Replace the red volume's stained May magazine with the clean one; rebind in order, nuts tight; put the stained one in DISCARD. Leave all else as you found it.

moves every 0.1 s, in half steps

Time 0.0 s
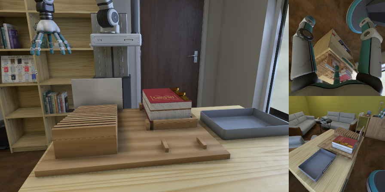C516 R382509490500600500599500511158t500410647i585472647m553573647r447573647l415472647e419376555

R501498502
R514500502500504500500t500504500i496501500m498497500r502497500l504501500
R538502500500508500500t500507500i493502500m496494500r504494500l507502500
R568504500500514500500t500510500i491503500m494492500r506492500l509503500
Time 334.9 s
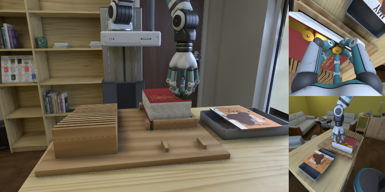C516 R535545423500600500487500401031t500476647i522493646m514519646r486519647l478492646e502401477

R498498501500396500500
R498498501500396500500
R500498500499394498500
R503498501499394498500r504502500
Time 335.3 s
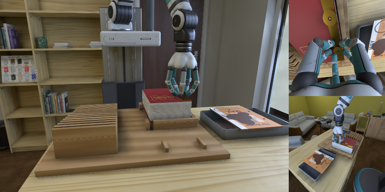C516 R534545424500600500553500415033t500476647i522493646m514520647r480515646l478492646e501401477

R503498501500394500500r507505500
R499498503500394500500r503502500
R496498502500394500500r502502500
R496498502500396500500r500501500
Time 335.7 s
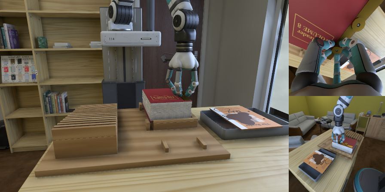C516 R535545423500600500599500490031t500476647i522493646m514520647r487519646l478492646e502401477

R496498502500396500500
R498498501500394500500
R499498503499394498500
R499498503499394498500
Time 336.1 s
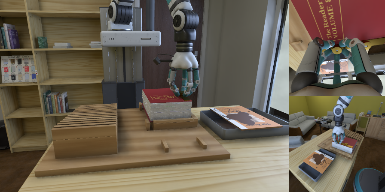C516 R535545423500600500577500564032t500476647i522493646m514520647r486519646l478492646e501402477

R496498502500396500500
R496498502500396500500
R498498501500394500500t500501500i497501500m498498500r501498500l502501500
R504498500499394498500i495501500m497496500r502496500l499500500
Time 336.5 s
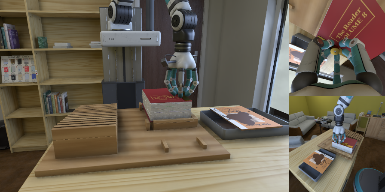C516 R533545424499600501509499600033t500475648i522493647m514519647r486519646l476490647e501402477

R511498499499410498500r501498500
R514500502499448498500i495502500m497496500r501499499l502504499
Ri495502500m497496500l504505498
Ri495502500m497496500r501501500
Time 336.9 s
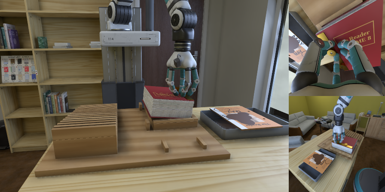C516 R533544422499600501470499595027t500478647i516495647m511515647r485519647l469486649e501401477

Ri495501500m497496500l505506498
Ri495501500m497496500l504506498
R513502509499496498500i495502500m497496500
R514502511499526498500i495502500m497496500
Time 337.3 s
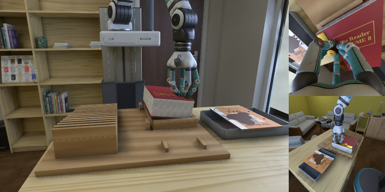C516 R533544422499600500470499595024t500478647i511496647m508511647r485519646l468486648e501401477

R516502517499566498500i495502500m497495500l504505498
R516502517499590498500i494503502m497494501
R516502510500600496500t500502499i494503501m496493501
R513500505500604496500t500511495i487506490m490493492r505492496l509504496
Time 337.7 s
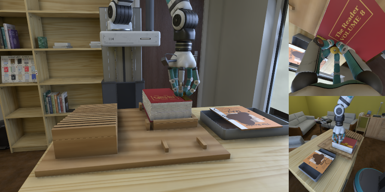C516 R534544424499600500531500595026t500476647i513491653m514504650r486519647l472490647e502401478

R509504505501604497500t500514493i475512480m480488484r511485491l518506492
R510504502499606498500t500518490i469517472m475484476r515480485l524508487
R509500500499608498500i472517476m479485481r512482487
R508498499499606498500t500514492i473517478
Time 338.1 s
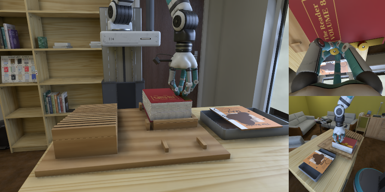C516 R534545425499600500589501546015t500482644i508489648m510500645r492517644l475493645e502401478

R508496499499606498500i474517479m481487484r506481489l523505488
R505496498499608498500i474518478r504479489l522503488
R504496500499608498500r500477489l521500489
R500498504500468500500m478489484r503479489l518502490
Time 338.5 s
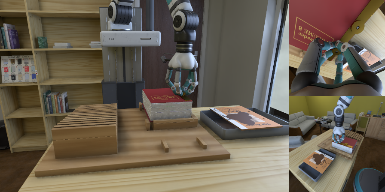C516 R534545424499600500596501470021t500480644i506485648m512495643r500522643l481496642e502401478

Rl515502492
R502498504
Rl516506491
hold
